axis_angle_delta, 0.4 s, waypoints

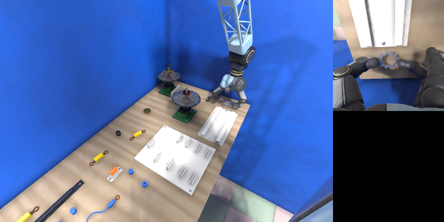R 624 -373 19, 0 0 -100, 94 34 0, 44, tips 0 -35 159, 30 101 173, 0 32 161, -30 101 174. Camera 184 282 597, 64 -39 -66, -53 -85 -1

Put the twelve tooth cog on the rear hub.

position: 0.0 0.0 0.8; rotation: -0.06 0.97 0.22 0.2; gripper: 3.0; thumb: 0.0 0.5 -0.2; index: 0.0 -0.1 0.1; middle: 0.0 -0.8 -0.2; ring: 0.0 -0.1 0.1
